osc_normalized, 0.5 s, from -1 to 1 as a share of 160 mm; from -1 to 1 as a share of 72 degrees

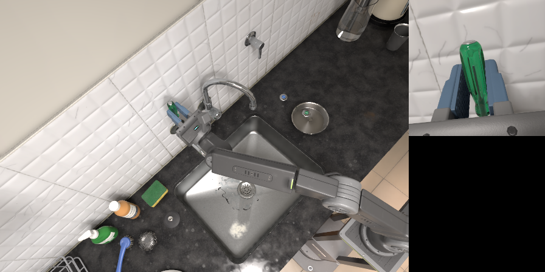R 682 241 1257, 96 8 27, 8 -100 0, 21. Camera 290 356 1914, 37 -17 -91, -67 -73 -14

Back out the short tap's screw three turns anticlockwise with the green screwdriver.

[-0.038, 0.014, -0.002, 0.014, -0.034, -0.394, 1.00]
